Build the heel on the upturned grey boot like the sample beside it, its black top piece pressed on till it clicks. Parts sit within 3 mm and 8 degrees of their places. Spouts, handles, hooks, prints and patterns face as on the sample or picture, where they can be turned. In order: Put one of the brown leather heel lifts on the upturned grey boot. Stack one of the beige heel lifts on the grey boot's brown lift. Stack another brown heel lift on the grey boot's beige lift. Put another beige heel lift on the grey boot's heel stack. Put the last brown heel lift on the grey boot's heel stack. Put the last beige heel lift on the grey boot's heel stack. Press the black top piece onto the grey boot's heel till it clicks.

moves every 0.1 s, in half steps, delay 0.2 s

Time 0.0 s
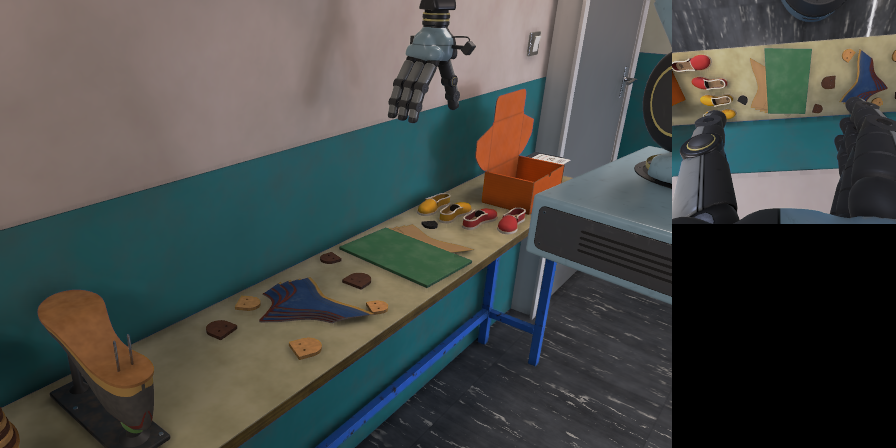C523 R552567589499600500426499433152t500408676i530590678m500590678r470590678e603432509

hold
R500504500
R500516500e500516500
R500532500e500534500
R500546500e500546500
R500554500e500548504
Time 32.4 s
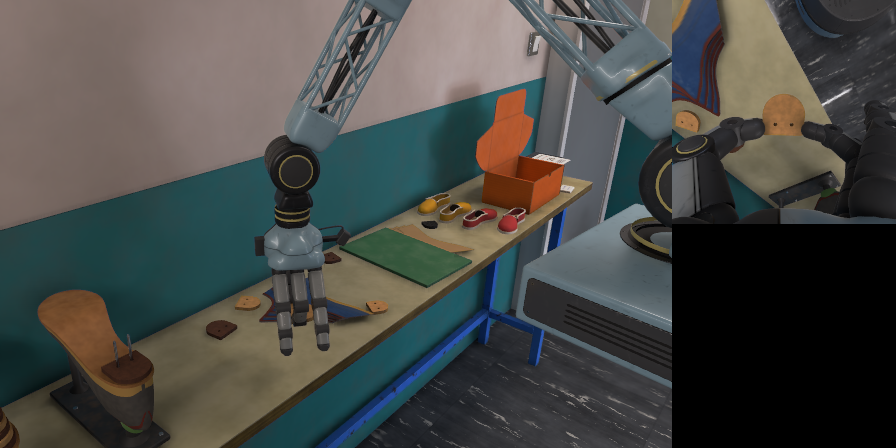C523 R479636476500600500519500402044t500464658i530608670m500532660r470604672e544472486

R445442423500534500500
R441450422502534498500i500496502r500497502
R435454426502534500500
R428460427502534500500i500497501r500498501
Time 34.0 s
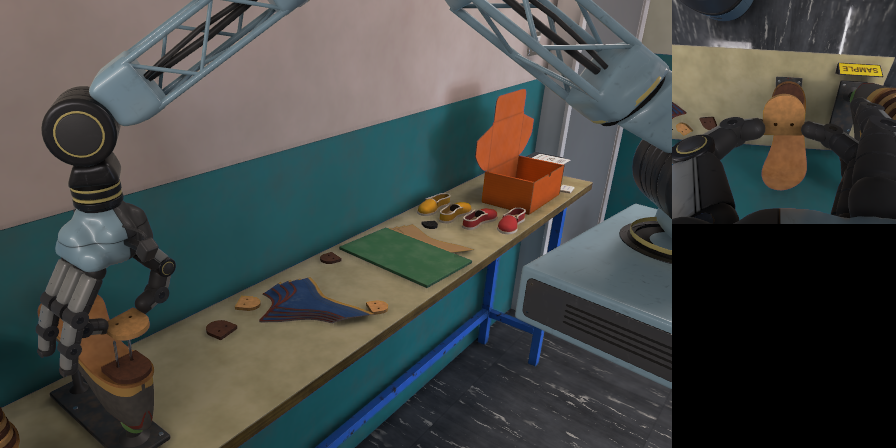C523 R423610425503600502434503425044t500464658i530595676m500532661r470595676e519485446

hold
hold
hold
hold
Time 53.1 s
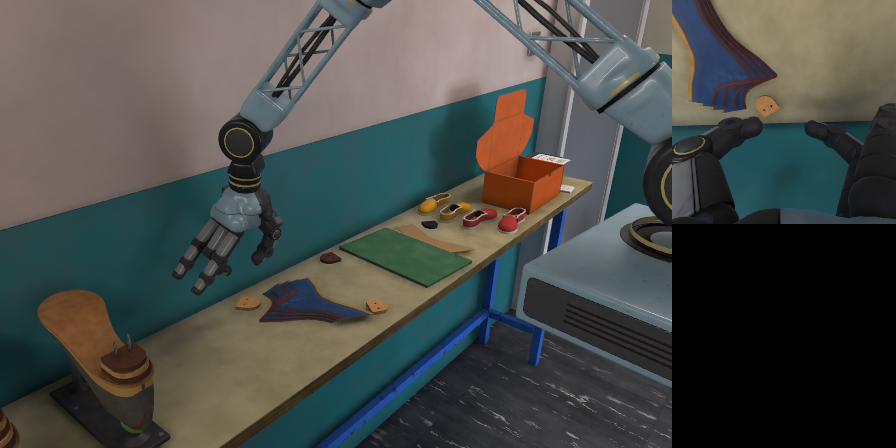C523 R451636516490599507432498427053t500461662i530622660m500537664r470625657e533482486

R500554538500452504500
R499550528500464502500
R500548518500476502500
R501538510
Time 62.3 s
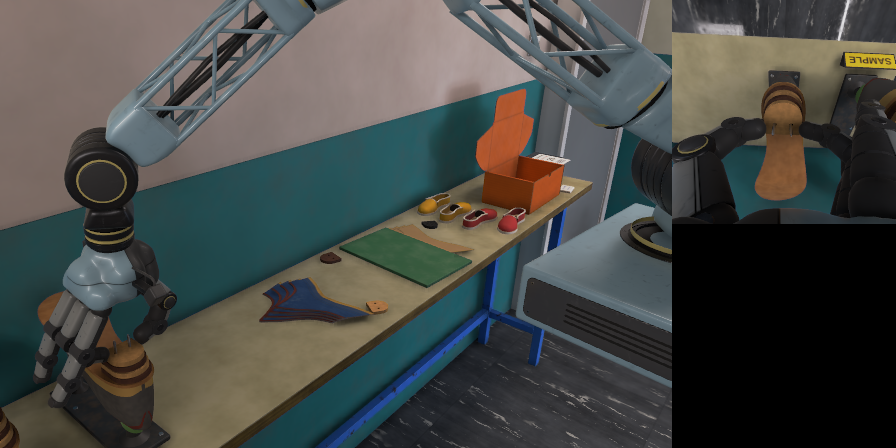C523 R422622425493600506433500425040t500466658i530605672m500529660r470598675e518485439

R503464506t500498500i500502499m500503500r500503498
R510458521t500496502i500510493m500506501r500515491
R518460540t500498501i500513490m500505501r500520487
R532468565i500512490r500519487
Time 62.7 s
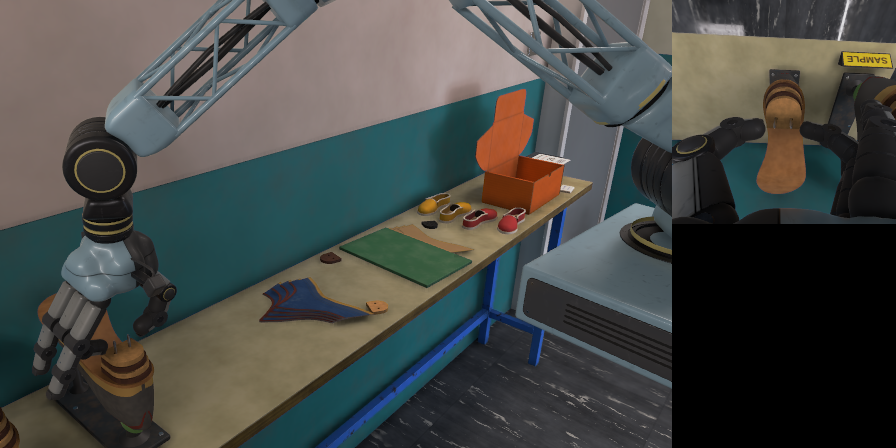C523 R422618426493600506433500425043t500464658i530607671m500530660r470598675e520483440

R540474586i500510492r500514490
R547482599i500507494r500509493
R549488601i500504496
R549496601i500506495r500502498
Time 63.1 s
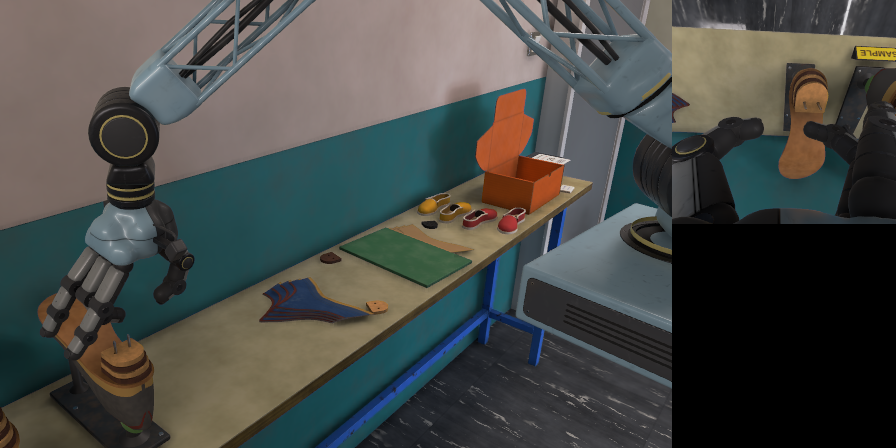C523 R428611438492600506434500425049t500462659i530616665m500535661r470619662e527476446

R549500601500500500500r500501499
R549502601r500501499
R551506601500502500500
R551508601
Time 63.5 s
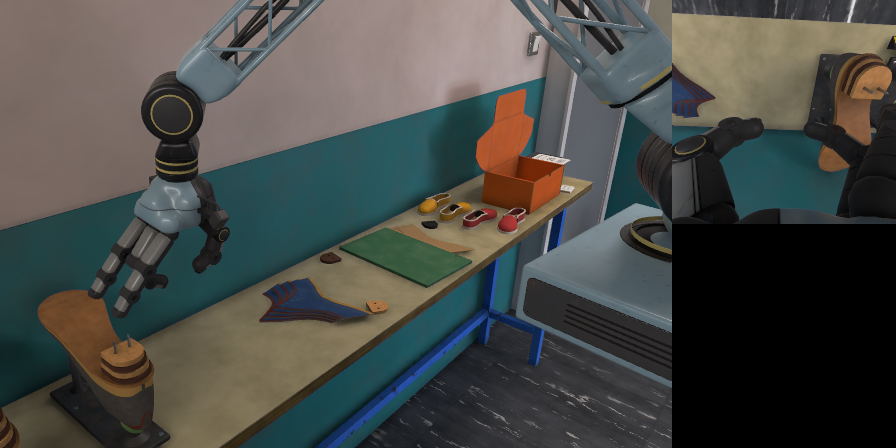C523 R437609459492599506434499425049t500462659i530623658m500535661r470624658e534469458

R549510603500500502500
R549512601
R549514601
R547514601500502500500e524500544
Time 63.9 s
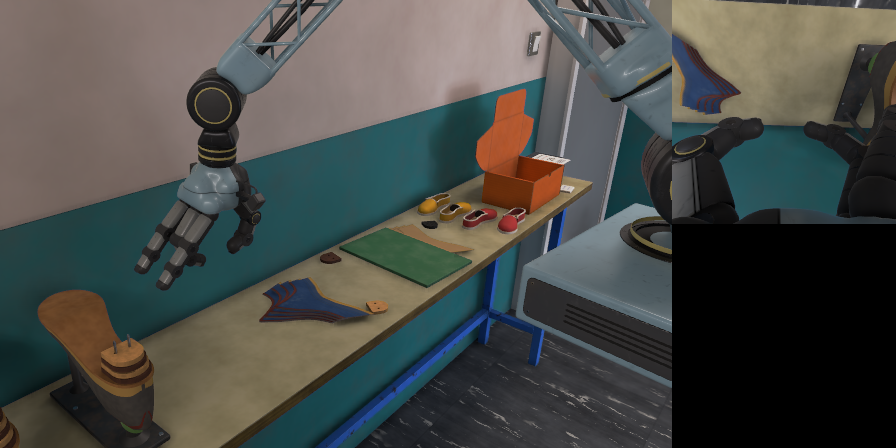C523 R448611481491599506433498425049t500462659i530625657m500535661r470624657e541466468

R547516601e524502546
R549518599500500502500e525504551
R549520601
R549522599
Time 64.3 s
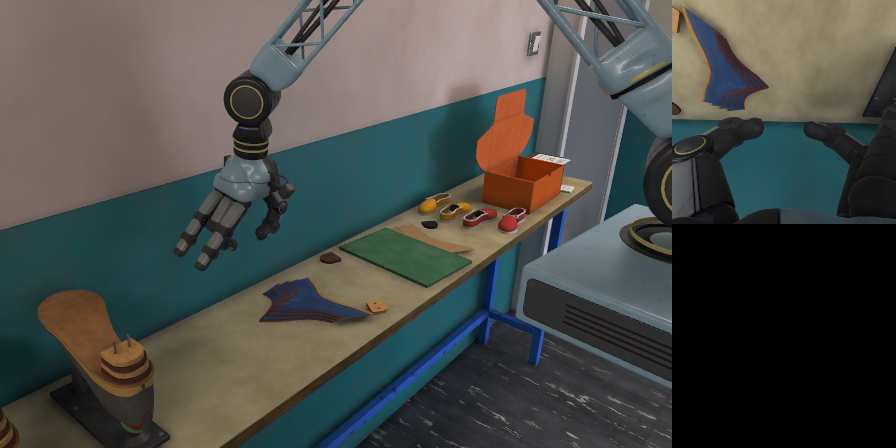C523 R457614502490599506433498426049t500462659i530625657m500535661r470624657e546466479

R547522599
R547526599500502502500
R549528599
R549528597
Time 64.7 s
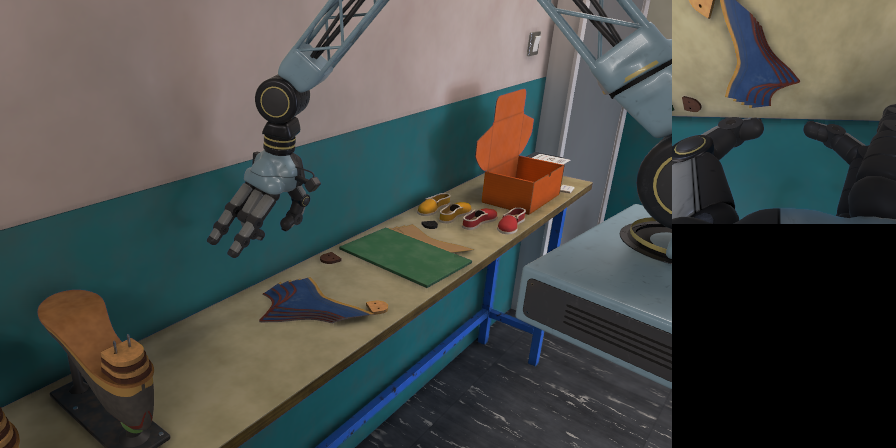C523 R467619523489599505433497426049t500462659i530625657m500535661r470624657e551468491

R545530595
R545534597502500502500
R547538597
R547540595500500502500
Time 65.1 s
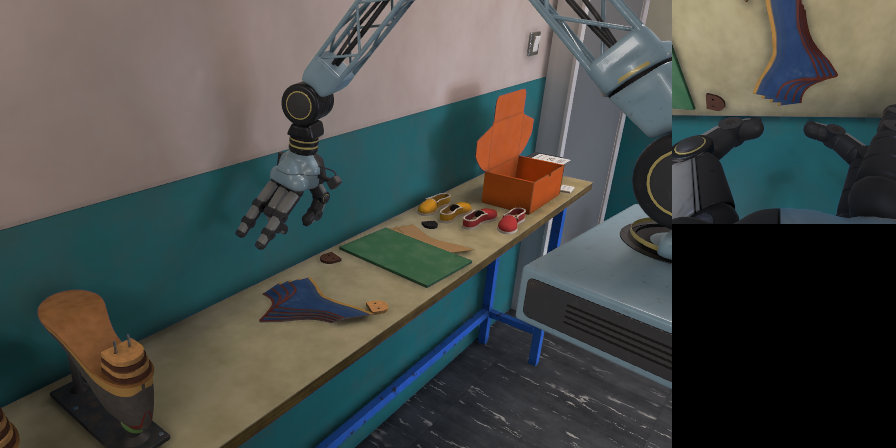C523 R477625544488599505433496426049t500462659i530625657m500535661r470624657e557473504

R544542592
R542550590
R540554584
R537560574502500502500
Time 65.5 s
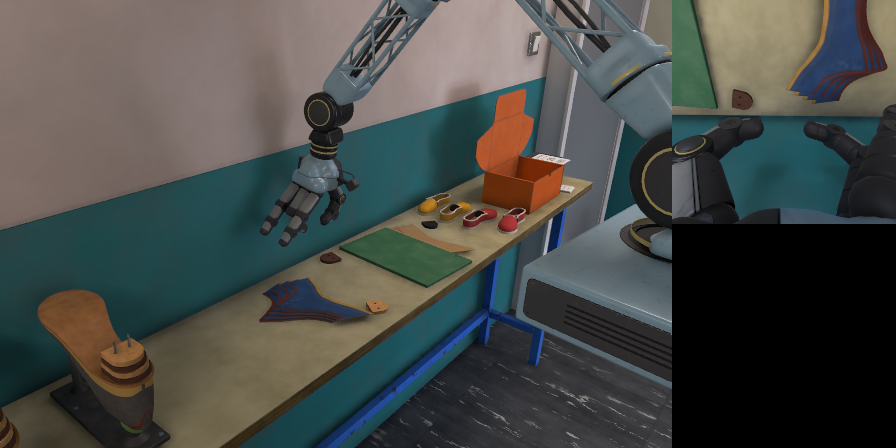C523 R486633564487599505433495426049t500462659i530625657m500535661r470624657e562481518

R531562561
R522560542
R512552525
R505536511
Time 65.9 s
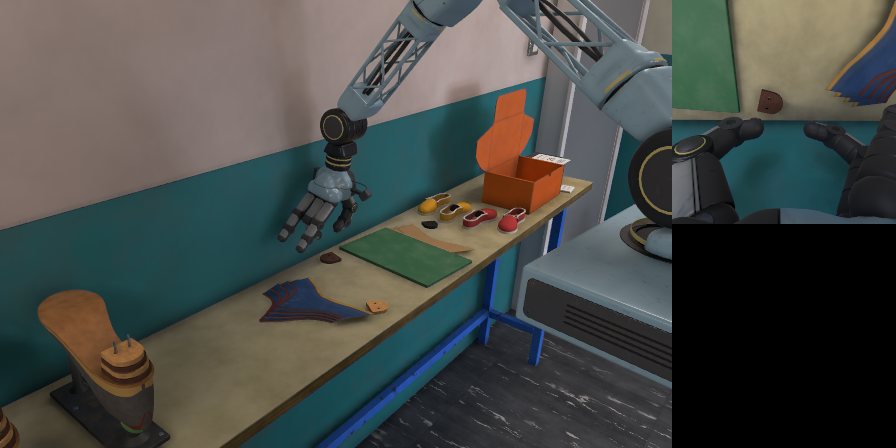C523 R494646581486599505433495426049t500462659i530625657m500535661r470624657e566492530

R502522502
R500510498
hold
hold
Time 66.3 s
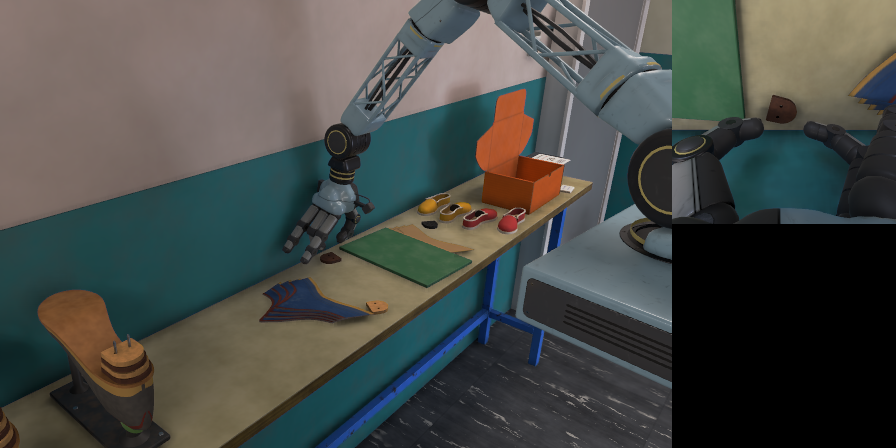C523 R496654584486599505433495426049t500462659i530625657m500535661r470624657e565499534

hold
R500508500
R498518500500502500500
R498528500
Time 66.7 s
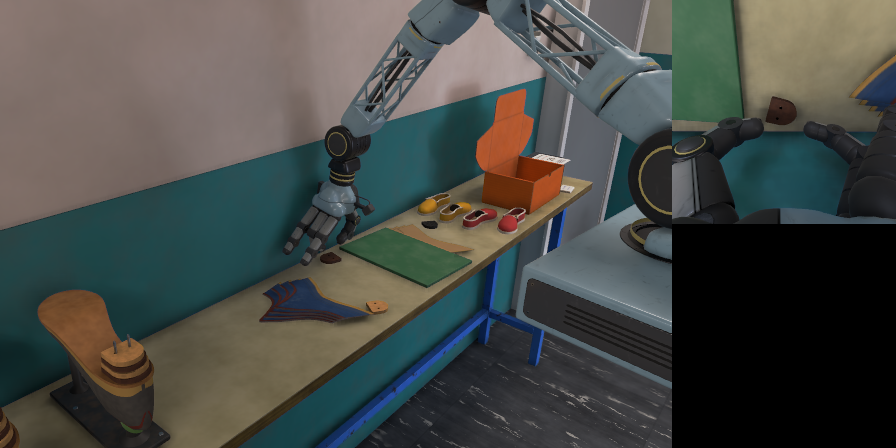C523 R496655584486599506433495426049t500462659i530625657m500535661r470624657e565499534

R498530500
R500528498
R500522500
R500514500
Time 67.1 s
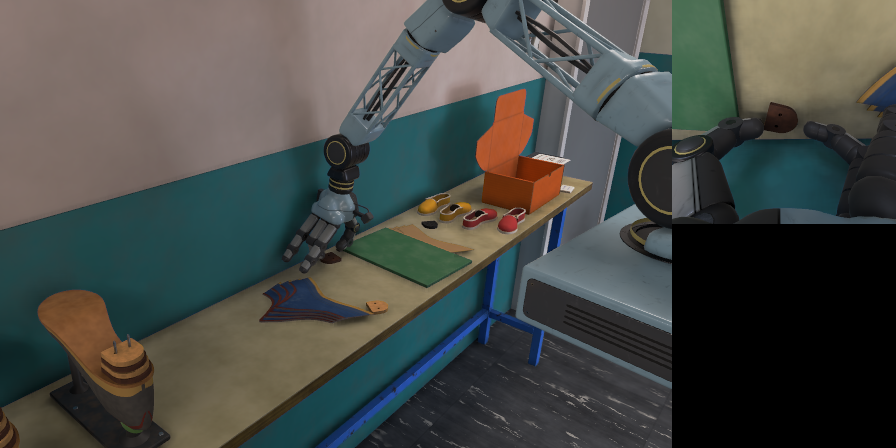C523 R495660584486599506432495427049t500462659i530625657m500535661r470624657e563502535

R500506500
R500502500
hold
hold
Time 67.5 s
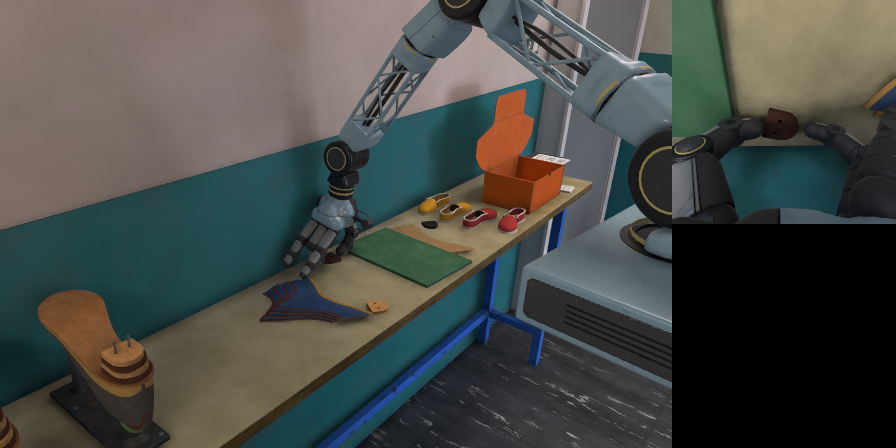C523 R495663584486599506432495427049t500462659i530625657m500535661r470624657e562505535

hold
R500502500t500504499m500497499
R500504500t500505499m500495499
hold
Rm500496499
Rm500495500
Rt500505500m500495500
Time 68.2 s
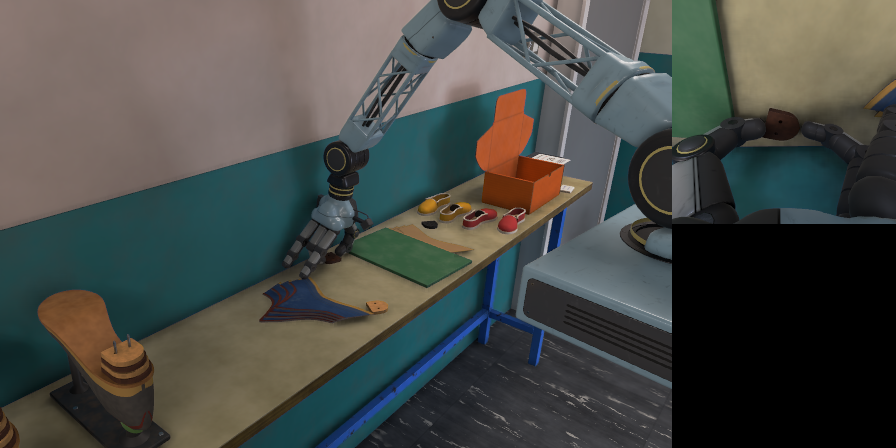C523 R495664584486599506432495427042t500466658i530625657m500532660r470624657e562505535

Rt500503500m500499500
Rt500503499i500499501m500497498r500499501
Rt500504498i500496504m500494497r500494505
Rt500504498i500493506m500493497r500493506
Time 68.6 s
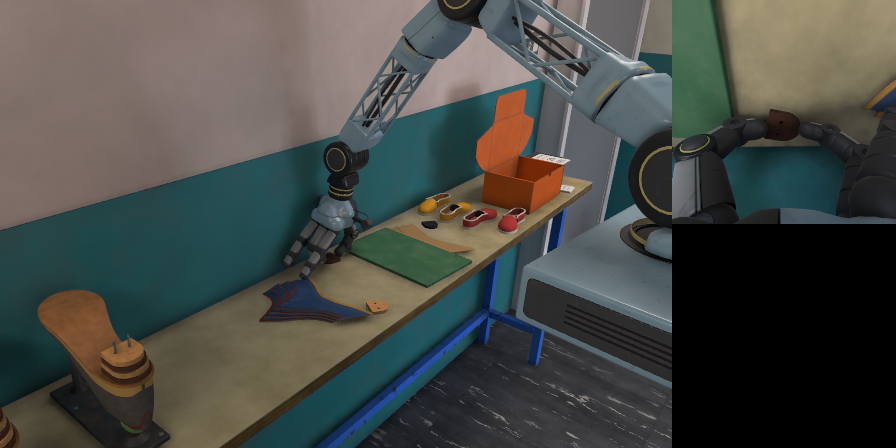C523 R495663584486599506432495427038t500467659i530625657m500529661r470624657e562505536

Rt500505498i500492507m500492497r500492506
Rt500506498i500492506r500492506
R500492500i500492506m500491497r500492506
R502484500t500507497m500490496r500492505
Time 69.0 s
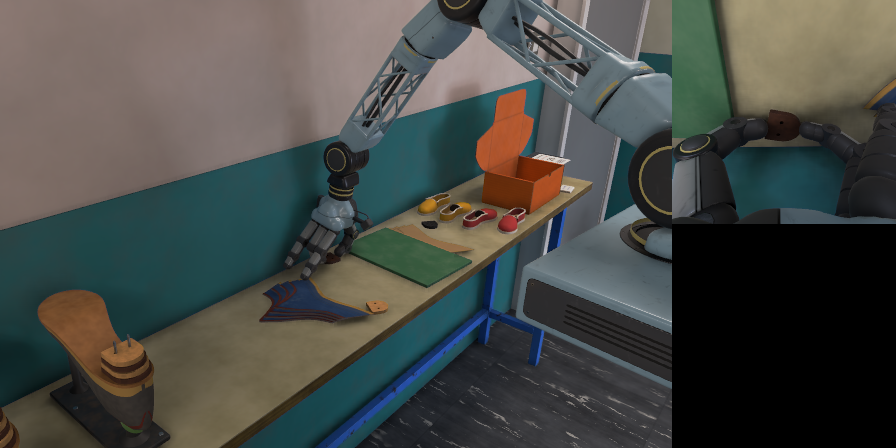C523 R495664584486599506432495427038t500468658i530620661m500529660r470618663e562505536

R502470500i500492506m500489496r500492505
R500458500i500492505r500492505
R498458500i500492505r500492505
R500470500i500495503r500492505
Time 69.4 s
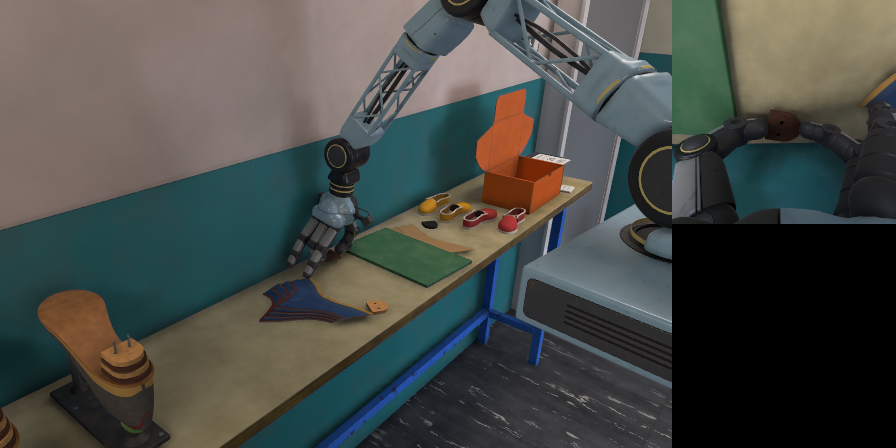C523 R495661584486599506432495427038t500468658i530612667m500529660r470608669e563503535

R500484500i500495503r500494503
hold
hold
Ri500498501r500497501
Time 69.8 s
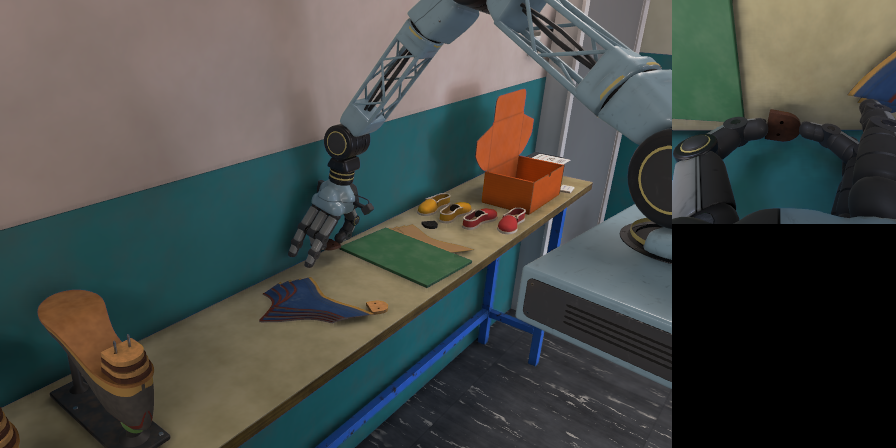C523 R495654584486599506432495427038t500468658i530604672m500529660r470600675e565498533

R500498500
R500488500
R498476496500498500500i500498501r500498501
R493456487500492500500e507468485
R488438475500486500500e510456477
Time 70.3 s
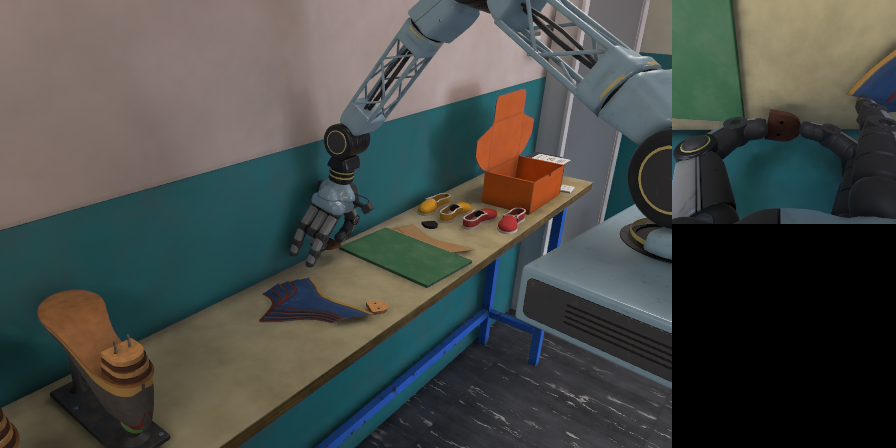C523 R495653584486599506432495427038t500468658i530601674m500529660r470596676e565498533

R478428454498478500500
R470428435498472500500
R463434422500470498500
R460442416500470498500
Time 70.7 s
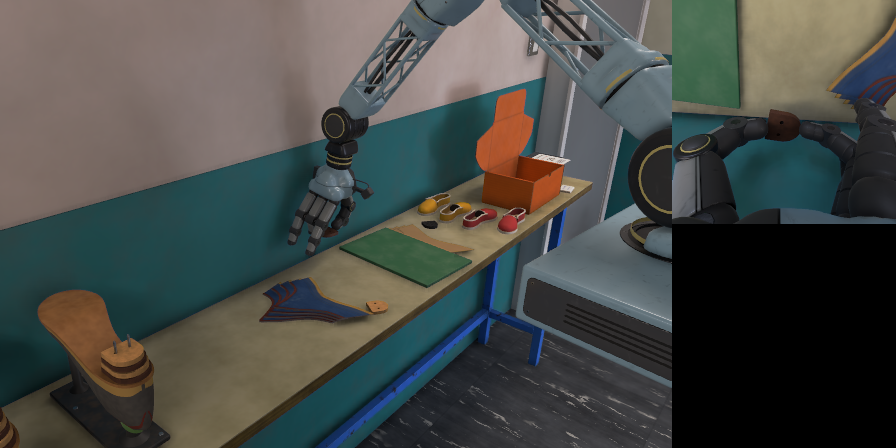C523 R493641578486599504440495420038t500468658i530600675m500529660r470594677e568489529

R458450412498470500500
R458456410498468500500
R458460408498468500500
R455462405498468500500
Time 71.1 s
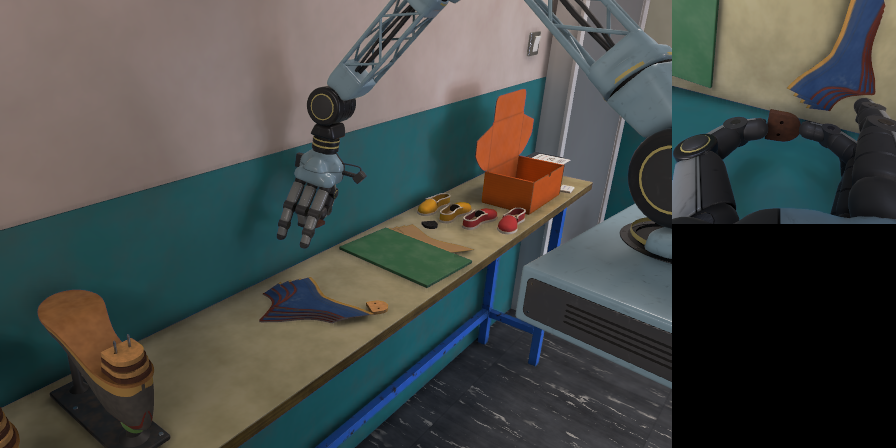C523 R485629561485599501459495409038t500468658i530600675m500529660r470594677e568480521

R455466403498470500500
R455470403500470500500
R455472403500470498500
R455474403498468498500
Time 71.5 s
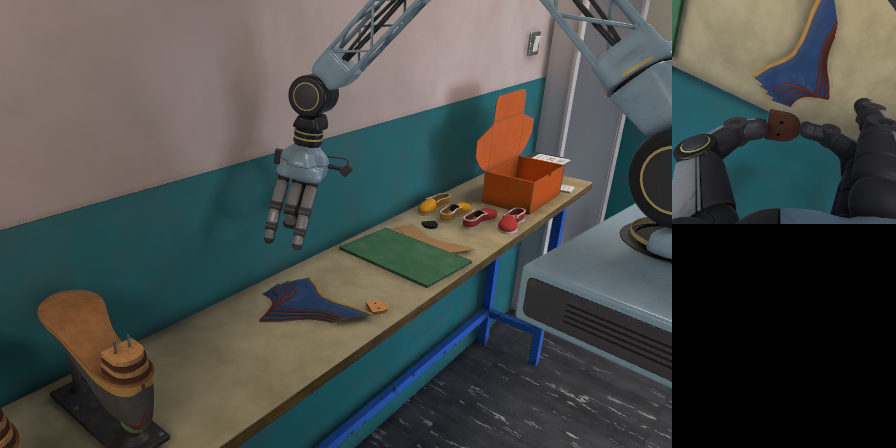C523 R476621541485599498481495402038t500468658i530600675m500529660r470594677e566474514

R455476403498468500500
R455478403498470500500
R453478401500470500500
R453480401500468500500
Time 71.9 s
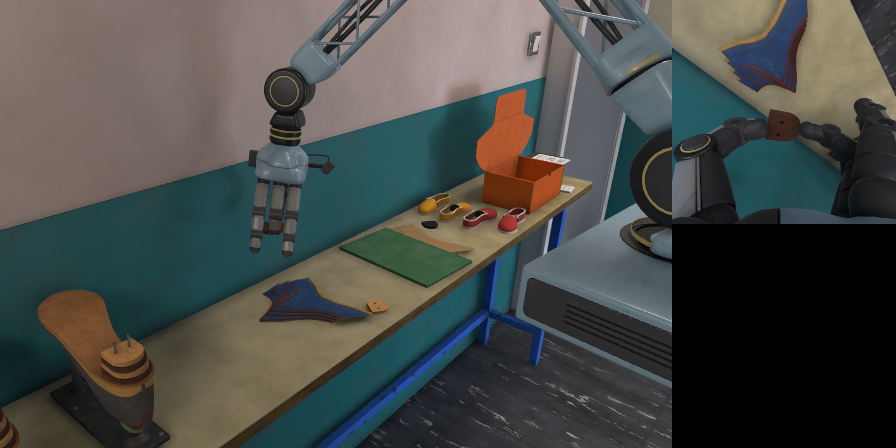C523 R466615520487599495504495400038t500468658i530599675m500529660r470594677e562472508

R453482401498468500500
R455484401498470500500
R455488401500470500500
R453486399500470500500e459508466
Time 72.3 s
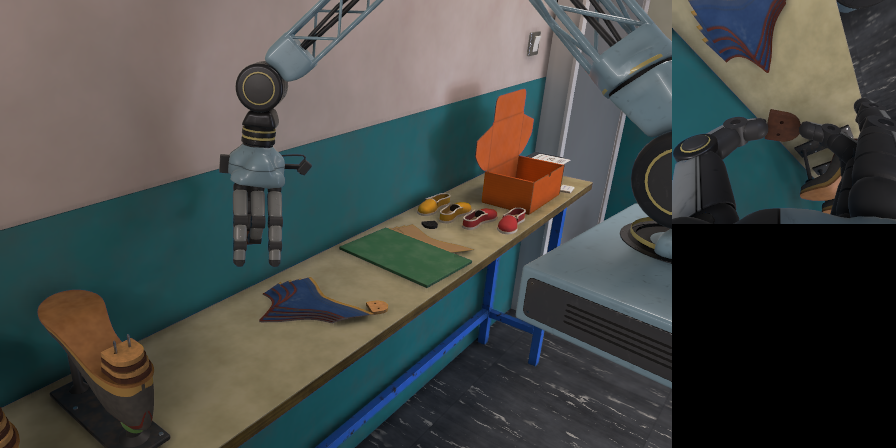C523 R457611499489599492527495404038t500468658i530599675m500529660r470594677e556472503

R453488401500468500500
R453490401500468500500
R453492401500470500500
R453494401500470500500
